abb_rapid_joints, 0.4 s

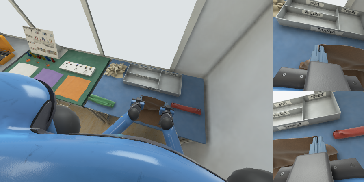R joints -28 -20 113 -32 -45 40, 468 -108 150, 83 0 -56, 0 -100 0, 3. L joints -30 -20 113 -35 -47 43, 465 100 151, 82 0 -57, 1 -100 0, 3. Torso joints 806. Base. Camera 95 20 896, 49 15 -86, 29 -96 0
T_ROB_R: MoveAbsJ [-27.7,-20.0,112.9,-32.4,-45.2,40.5], vmax, fine, tool0;
T_ROB_R: g_MoveTo 2.7;
T_ROB_L: MoveAbsJ [-30.1,-19.6,113.0,-34.5,-47.4,43.4], vmax, fine, tool0;
T_ROB_L: g_MoveTo 2.7;
Set_torso [806.1];
Set_base [0.0,0.0,0.0];

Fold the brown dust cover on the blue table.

T_ROB_R: MoveAbsJ [-23.3,-13.6,105.7,-28.3,-42.8,35.3], vmax, fine, tool0;
T_ROB_R: g_MoveTo 0.6;
T_ROB_L: MoveAbsJ [-25.3,-13.3,105.5,-30.4,-44.3,38.3], vmax, fine, tool0;
T_ROB_L: g_MoveTo 0.0;
Set_base [0.1,0.0,0.0];
